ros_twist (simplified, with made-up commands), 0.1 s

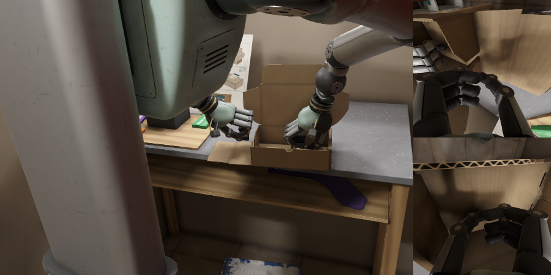R 563 -58 16, 1 31 -95, -34 90 28, 0, tips 0 2 143, 23 11 109, 0 12 109, -23 11 108. L 517 109 48, 48 -43 -77, -10 84 -53, 0, tips 0 0 145, 23 -11 108, 0 -11 109, -23 -11 108. Base. Camera -403 -446 594, 71 54 -45, 56 -82 -9

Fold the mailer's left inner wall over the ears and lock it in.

right_twist: {linear: {x: 0.000, y: 0.000, z: 0.000}, angular: {x: 0.00, y: 0.00, z: 0.00}}
right_gripper: {position: 0.025}
right_thumb: {thumb_x: 0.000, thumb_y: 0.000, thumb_z: 0.000}
right_index: {index_x: 0.000, index_y: 0.000, index_z: 0.000}
right_middle: {middle_x: 0.000, middle_y: 0.000, middle_z: 0.000}
right_ring: {ring_x: 0.000, ring_y: 0.000, ring_z: 0.000}
left_twist: {linear: {x: -0.137, y: 0.029, z: 0.038}, angular: {x: -0.17, y: 0.25, z: 0.69}}
left_gripper: {position: 0.000}
left_thumb: {thumb_x: 0.000, thumb_y: 0.000, thumb_z: 0.000}
left_index: {index_x: 0.000, index_y: 0.000, index_z: 0.000}
left_middle: {middle_x: 0.000, middle_y: 0.000, middle_z: 0.000}
left_ring: {ring_x: 0.000, ring_y: 0.000, ring_z: 0.000}
cmd_vel: {linear: {x: 0.000, y: 0.000}, angular: {z: 0.00}}
